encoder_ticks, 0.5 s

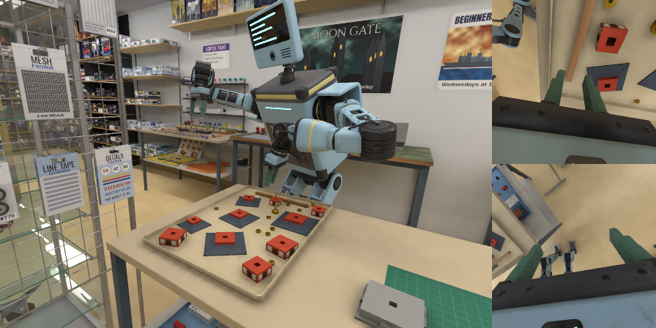R joints 132 60 -77 119 -79 103 -119, 438 -278 314, 17 0 -98, 0 -100 -1, 110. L joints 96 57 -86 141 68 -76 15, 339 164 73, 9 -24 -97, 94 35 0, 30. Torso joints 404. Base. Camera 976 865 386, -58 -78 -25, -81 59 3
3552,2728,1169,3403,1150,3225,698,110,3141,2698,1066,3653,2826,1187,2213,30,404,0,0,2048

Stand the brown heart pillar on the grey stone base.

3552,2727,1169,3403,1150,3226,698,110,3111,2693,1048,3637,2785,1203,2205,30,404,0,0,2048
